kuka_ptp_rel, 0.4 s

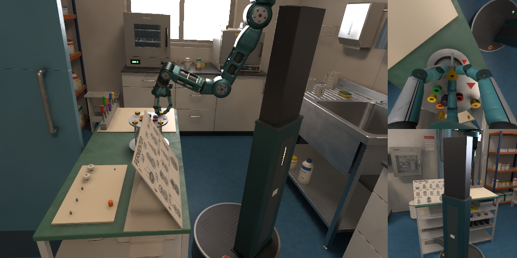R joints -46 15 96 -32 -87 -130, 412 262 174, 0 0 -100, -99 17 0, 19, tips 0 -16 152, 14 8 151, -19 11 152. Torso joints 827. Base. Camera -578 985 655, 65 -63 -43, -68 -73 5

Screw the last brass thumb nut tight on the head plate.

PTP_REL {A1 0.03, A2 -0.03, A3 0.05, A4 0.02, A5 -0.01, A6 -0.03}
GRIP(24.8)
SET_thumb({thumb_x 0.0, thumb_y -8.7, thumb_z 2.1})
SET_index({index_x 11.5, index_y 5.4, index_z 3.8})
SET_middle({middle_x -12.1, middle_y 6.7, middle_z 4.2})
